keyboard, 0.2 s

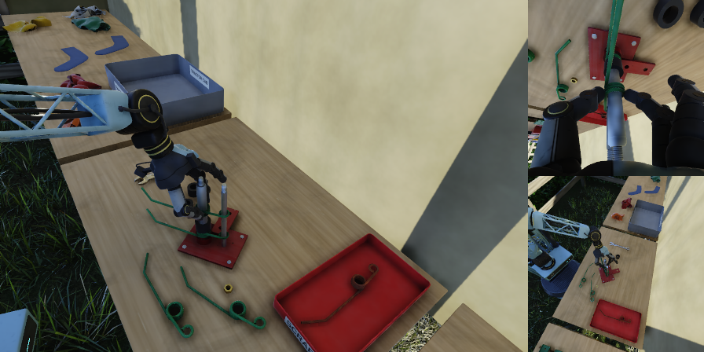R -111 573 562, 44 90 0, 17 -8 98, 31, tips 0 -30 175, 30 94 176, 0 24 176, -30 94 176. Base. Camera 716, 6 64 77, 100 -9 0

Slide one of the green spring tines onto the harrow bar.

> a2 f22 w1 l1 x15
